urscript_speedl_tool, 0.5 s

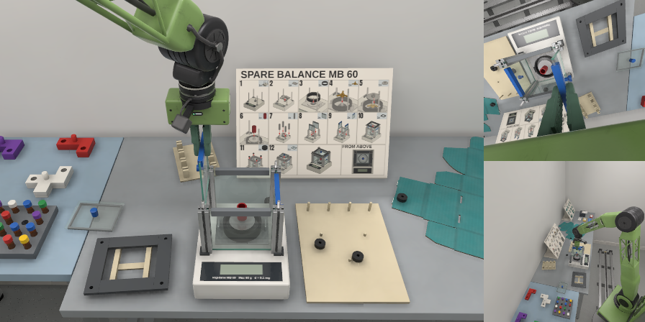R -84 536 668, 0 100 0, -100 0 2, 9. Base. Camera 814, -1 64 77, 100 1 0

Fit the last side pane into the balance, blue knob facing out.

speedl(in_tool([0.000, -0.001, 0.156, 0.00, 0.00, 0.00]), a=5)
rq_move(255)
set_base([0.000, 0.000, 0.000])
